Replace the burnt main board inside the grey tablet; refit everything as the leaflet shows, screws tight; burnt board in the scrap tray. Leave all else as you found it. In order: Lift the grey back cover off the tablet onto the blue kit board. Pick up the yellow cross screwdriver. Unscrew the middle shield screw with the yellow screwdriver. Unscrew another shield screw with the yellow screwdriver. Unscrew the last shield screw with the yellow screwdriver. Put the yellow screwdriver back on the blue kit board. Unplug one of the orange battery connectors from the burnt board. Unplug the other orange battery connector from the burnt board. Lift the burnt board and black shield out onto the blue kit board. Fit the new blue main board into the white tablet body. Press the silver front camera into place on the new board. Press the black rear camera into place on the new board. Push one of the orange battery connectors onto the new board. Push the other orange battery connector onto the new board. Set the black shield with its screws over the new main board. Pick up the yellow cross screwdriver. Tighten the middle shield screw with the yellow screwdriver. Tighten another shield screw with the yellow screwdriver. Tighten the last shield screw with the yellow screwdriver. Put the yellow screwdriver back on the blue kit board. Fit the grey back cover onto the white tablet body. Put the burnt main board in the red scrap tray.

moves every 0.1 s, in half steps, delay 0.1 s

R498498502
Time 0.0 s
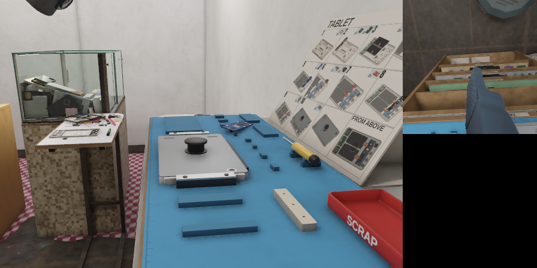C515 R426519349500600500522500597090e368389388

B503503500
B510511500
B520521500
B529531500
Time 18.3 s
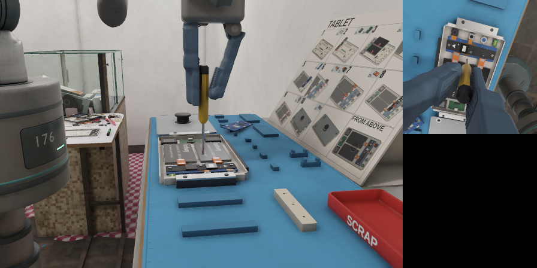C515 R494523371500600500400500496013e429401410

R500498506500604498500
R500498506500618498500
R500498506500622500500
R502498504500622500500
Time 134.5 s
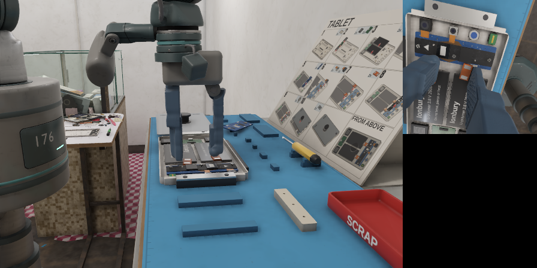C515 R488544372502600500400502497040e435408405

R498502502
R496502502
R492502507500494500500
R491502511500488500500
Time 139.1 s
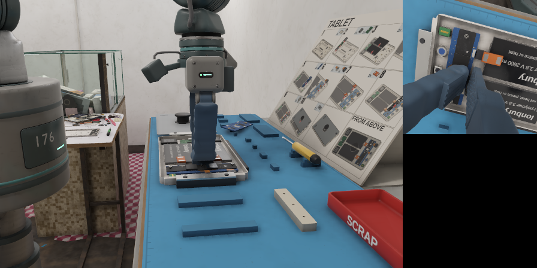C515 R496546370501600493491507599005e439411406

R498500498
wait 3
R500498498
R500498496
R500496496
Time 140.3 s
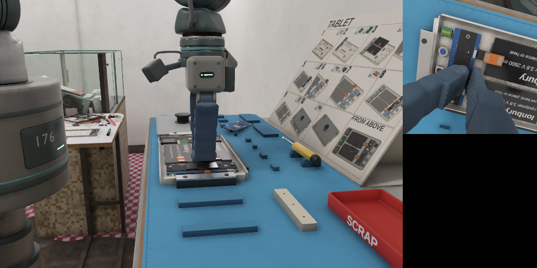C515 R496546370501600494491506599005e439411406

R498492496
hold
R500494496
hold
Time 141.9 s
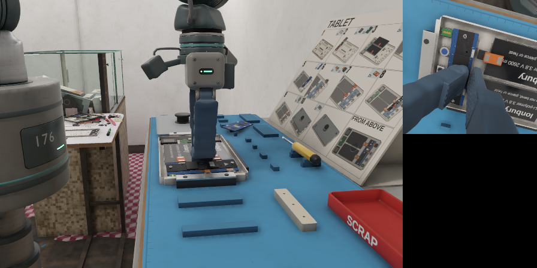C515 R496545370501600494491506599005e439411406

R500496498498500500500
R500496500498498500500
R498498500500496500500
R498498498500494498500
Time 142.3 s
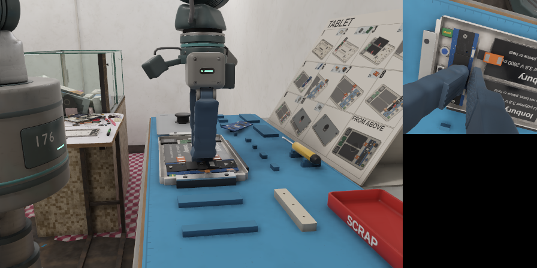C515 R496545370500600493490507599005e439411406

R498498498498494498500
R498496498498494500500
R498496498500494500500
R498496498500494500500
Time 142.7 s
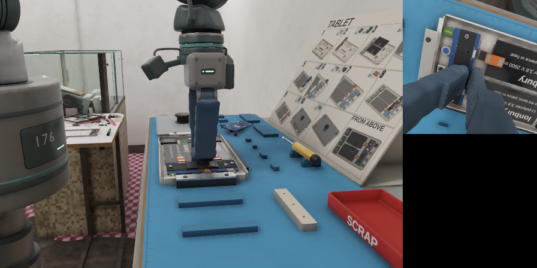C515 R496545370501600493486507599005e438411406

hold
hold
hold
hold
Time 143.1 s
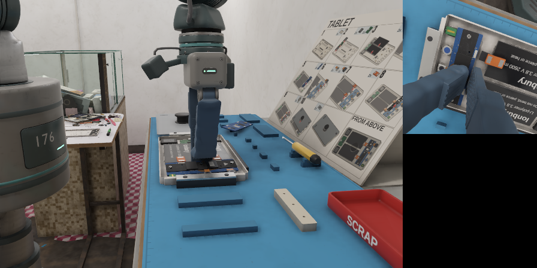C515 R495545369501600494483506598005e438410406

hold
hold
hold
hold
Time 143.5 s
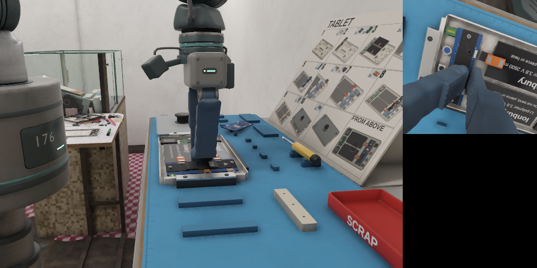C515 R495545369501600494483506598005e438410406

hold
hold
hold
hold
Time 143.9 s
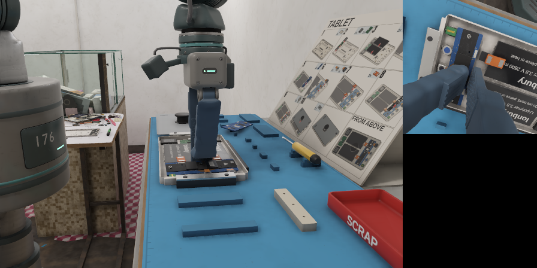C515 R495545369501600494483506598005e438410406

hold
hold
R500498500
hold
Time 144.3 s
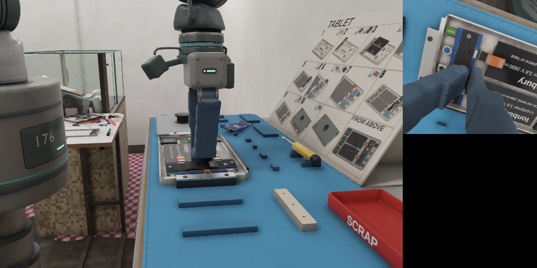C515 R495545369501600494483506598005e438410406

R500498502
R498498502
R498498504500502498500
R498498506500504498500
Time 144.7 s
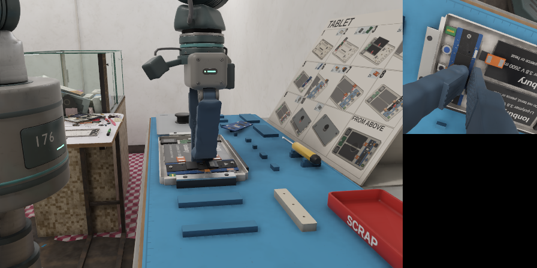C515 R496545370501600493483507598005e438411406

R498498506500506500500
R498496506
R498496504500502500500
hold
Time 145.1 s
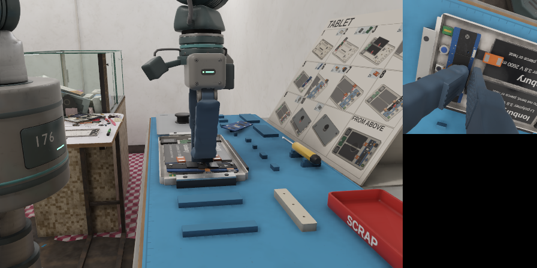C515 R496545370501600494486506599005e438410406

R498498502
hold
R498496502500504500513
R498488502504516500500
R498480502508534499516
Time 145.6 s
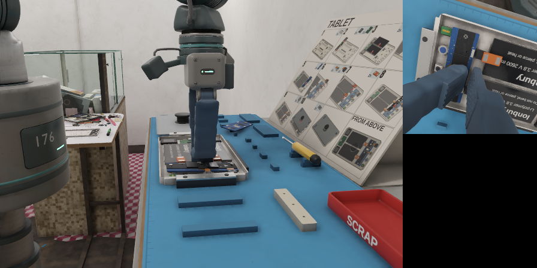C515 R495545370501600494489506599013e438410406

R498478498508554497500
R498482496508568495503
R498488494504576494500
R498492494499580492503
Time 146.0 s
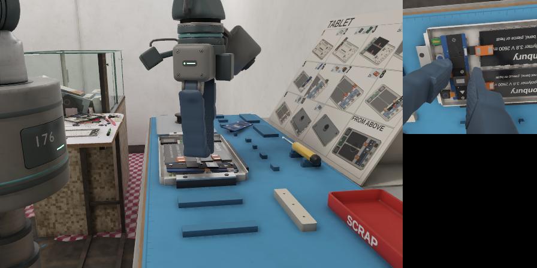C515 R495542370502600499530500595025e437409405

R498494494495582492500
R497496492493582492500
R497496490491580493500
R497496490491580493505
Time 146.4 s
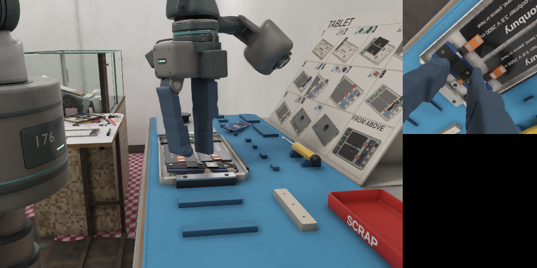C515 R495541368505600494579500562028e435408405

R495496492492580495500
R495498492490582497503
R495498490490582499500
R493496491490582501500
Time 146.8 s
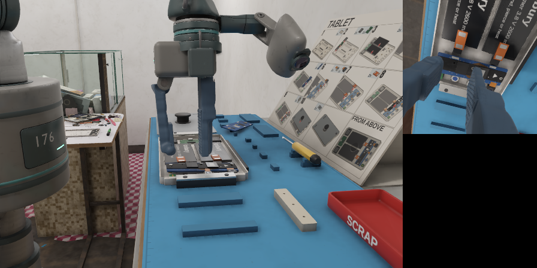C515 R495541365502599486600499507036e436407407

R493496491490582501500
R493498492490580503500
R494498494490580505500
R494498494490582505503
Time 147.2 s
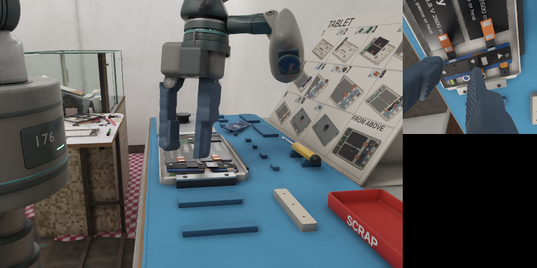C515 R493541363490598482587499451036e439410407

R494498496491582507500
R492498497492580507500
R494498498495576508500
R494500498497566508500
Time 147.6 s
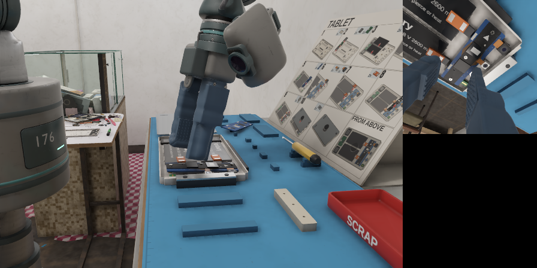C515 R492541362476596487544498410039e443416405

R494506496498544506500
R494510494498524502500
R496506496
hold
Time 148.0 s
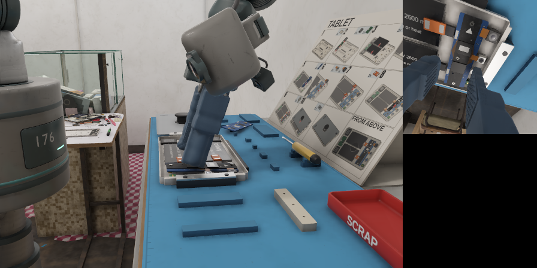C515 R492543361470595493516498401039e446421402

hold
R498498502484498505495
R498502502471498510500
R500506506473498508500
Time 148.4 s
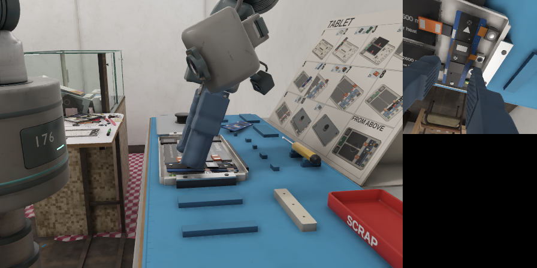C515 R491543360468594487517492402038e447421403

R498508504482498505500
R496504500
hold
hold
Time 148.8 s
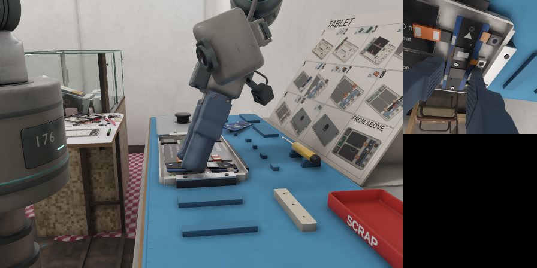C515 R491545361464590477519482403034e450423406

hold
R498498504500500500492
hold
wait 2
R498498500498500500493
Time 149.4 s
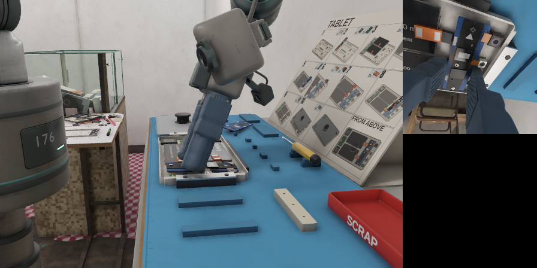C515 R491545361464590477519482403030e450423407

hold
hold
R498498500514502499500
R498498500526502500500
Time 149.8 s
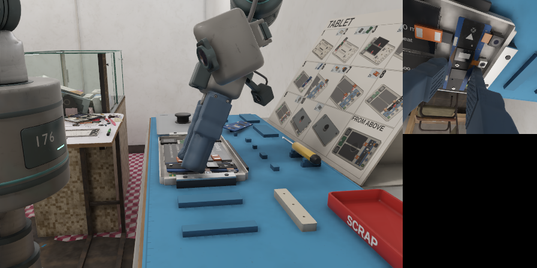C515 R491545361464590476519482403029e450423407

R498498500534502499500
R498498502532502499500
R498498502530502500500
R498498504528502500500
